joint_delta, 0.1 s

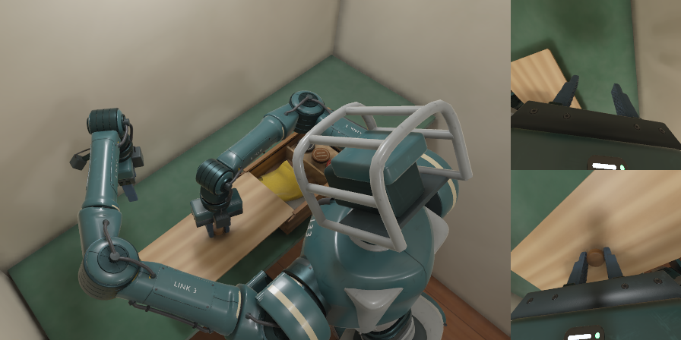R joints 97 -8 -83 89 -83 93 -61, 333 141 89, 0 6 -100, -37 -93 -6, 29. L joints 124 37 -113 77 -65 95 -84, 523 241 183, 0 1 -100, 86 -51 0, 61. Torso joints 267. Base. Camera -118 419 1013, 45 -40 -80, -68 -73 -2

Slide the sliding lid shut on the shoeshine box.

R501502501503501501501497 L500501500501500500500500 B500500500
